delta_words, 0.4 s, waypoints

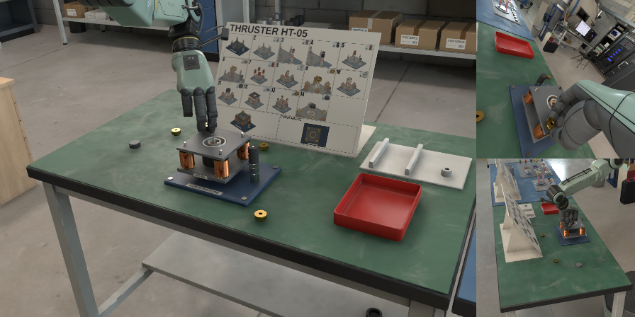R -100 456 1030, 0 100 0, 18 -1 -98, 10, tips 12 42 147, 31 74 150, 7 67 147, -13 51 68. Base. Camera 565, -2 47 88, 100 5 0

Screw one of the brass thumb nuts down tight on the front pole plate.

R right 5 away 2 tipaway 1 ccw 1 open 3t500499500i500502500m500502501r500499500 B499500500
